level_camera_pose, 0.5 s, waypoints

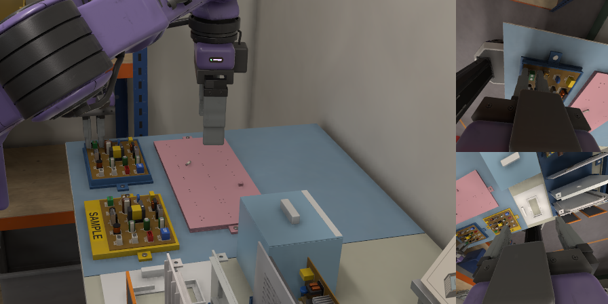R -8 369 861, 0 100 0, 9 0 -100, 94. L -282 651 1372, 0 100 0, 96 0 27, 18. Base. Camera 1484, 2 44 90, 100 -4 0
R498592465500600500509500400094 L429663593500600500596500527018 B500500500

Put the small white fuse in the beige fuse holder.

L430659593500600500597500526013
